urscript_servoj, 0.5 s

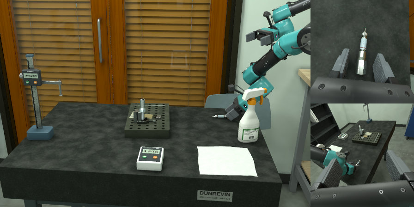R joints 19 5 108 78 48 64, 549 -334 1194, 76 62 -20, 63 -78 -2, 94. L joints -33 56 91 89 -38 108, 644 -113 886, 70 4 -72, 6 -100 0, 52. Camera 671 1413 1538, 20 -91 -38, -98 -21 0
servoj([0.3329, 0.0909, 1.8779, 1.3588, 0.8424, 1.1159]) # right
rq_move(0) # right
servoj([-0.5701, 0.9804, 1.5951, 1.5542, -0.6654, 1.8779]) # left
rq_move(113) # left

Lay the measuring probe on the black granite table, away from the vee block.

servoj([-0.5924, 0.9119, 1.6234, 1.6229, -0.6784, 1.8139]) # left
